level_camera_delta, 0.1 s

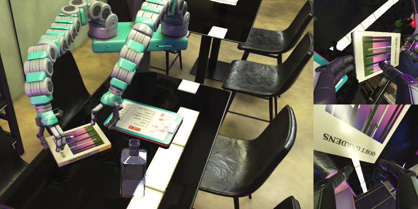R -350 1003 978, 20 89 -41, 84 -38 -40, 59, tips 0 -39 145, 12 37 147, -12 37 147. L -174 995 1119, -36 86 -35, -79 -48 -37, 59, tips 0 39 145, 12 -37 147, -12 -37 147. Camera 1065, 4 62 79, 100 -6 0

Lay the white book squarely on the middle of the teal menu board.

R499504498499499500500t500501501i500500500m500500500 L493508498500497502501t500500500i500500500m500500500
